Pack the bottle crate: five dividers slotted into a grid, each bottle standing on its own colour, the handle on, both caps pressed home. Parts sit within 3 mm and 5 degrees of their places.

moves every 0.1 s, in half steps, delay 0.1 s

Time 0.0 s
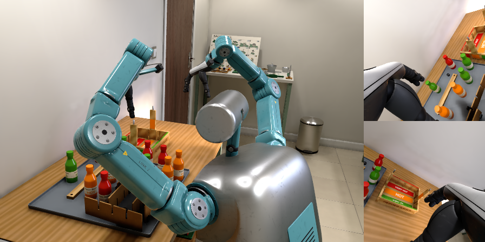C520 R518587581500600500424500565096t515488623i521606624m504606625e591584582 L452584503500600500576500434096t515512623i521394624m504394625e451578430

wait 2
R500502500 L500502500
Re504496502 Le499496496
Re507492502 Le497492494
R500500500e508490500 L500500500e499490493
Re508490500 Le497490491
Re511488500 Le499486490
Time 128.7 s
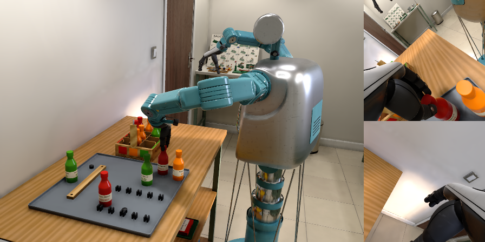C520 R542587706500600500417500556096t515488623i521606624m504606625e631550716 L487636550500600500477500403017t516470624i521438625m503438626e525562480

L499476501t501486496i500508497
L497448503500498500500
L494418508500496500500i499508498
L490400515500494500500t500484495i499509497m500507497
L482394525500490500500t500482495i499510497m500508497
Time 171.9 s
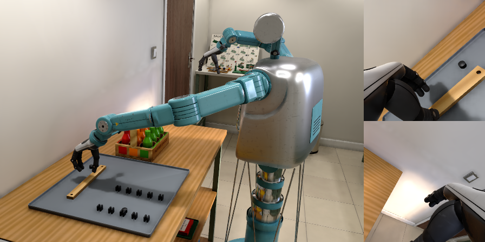C520 R542587706500600500417500556096t515488623i521606624m504606625e632549716 L416651527500600500596500473038t515479625i521427625m504427625e504582500

L500500500500498500500
hold
hold
L500512503
L500526506
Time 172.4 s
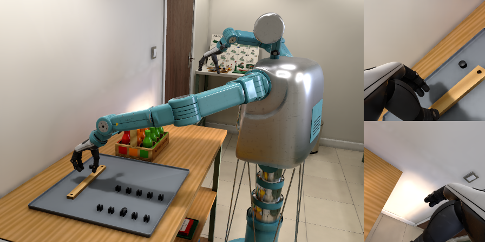C520 R542587706500600500417500556096t515488623i521606624m504606625e632549716 L416651527500600500596500474038t515479625i521427625m504427625e504582500

L501540504
L500544503501500501500t500496500i500502500m500503500
L500540500t500494500i500504500m500505500
L500532500t500494500i500504500m500505500
L500518500t500494500i500504500m500505500
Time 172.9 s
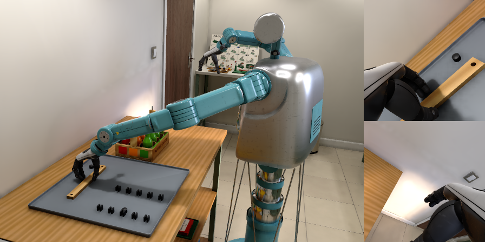C520 R542587706500600500417500556096t515488623i521606624m504606625e632549716 L416661528500600500596500474031t515475625i521430625m504430625e503586502

Lt500495500i500504500m500505500
Lt500495500i500504500m500505500
Lt500499499i500505500m500501499
Li500502500m500500499
Lt501489497i500504498m500504498
Lt502480495i500509497m500507498
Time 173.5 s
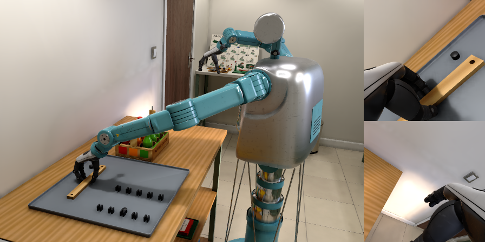C520 R542587706500600500417500556096t515488623i521606624m504606625e632549716 L416663528500600500596500474024t515473625i521435626m504434625e503587503

Lt503474491i499514495m500509497
L500498500t502476492
L500478500m500509497
L500454500e506472483
L503424506
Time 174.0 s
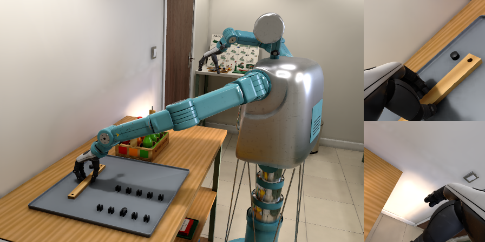C520 R542587706500600500417500556096t515488623i521606624m504606625e632549716 L416661528500600500596500473020t515470624i520435625m504435625e503586503

L507406513
L512398522
L514400530
L521406543
L528414553
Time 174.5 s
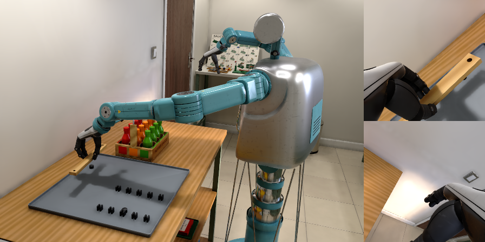C520 R542587706500600500417500556096t515488623i521606624m504606625e632549716 L418638533499600500596501474020t515470624i520435625m504435625e506577496

L536424565
L540436575501502499500
L544452582
L546466588500502500500
L548476592e481490523
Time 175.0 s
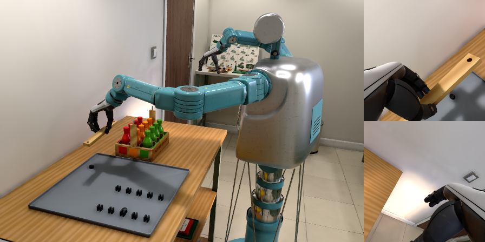C520 R542587706500600500417500556096t515488623i521606624m504606625e632549716 L428619550499600501596501473020t515470624i520435625m504435625e507574496

L549482594
L550482595
L552484594499502499500
L549484594
L549486594501502499500t501477492
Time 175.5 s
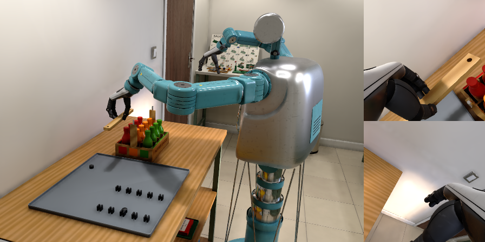C520 R542587706500600500417500556096t515488623i521606624m504606625e632549716 L442613578499600500596501472020t515470624i520435625m504435625e499572507

L549488594e471492557
L550492592500502500500e472488564
L550496592500502500500
L549504591
L539518571500502500500
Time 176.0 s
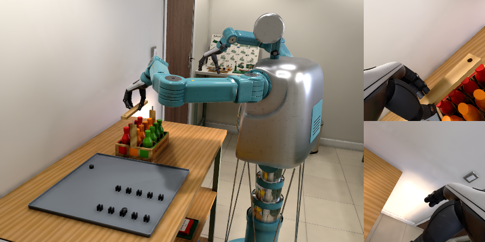C520 R542587706500600500417500556096t515488623i521606624m504606625e632549716 L454611600499600500596501471020t515470624i520435625m504435625e493571520

L524526546
L512520522
hold
hold
Lt500478493i500514496m500510496
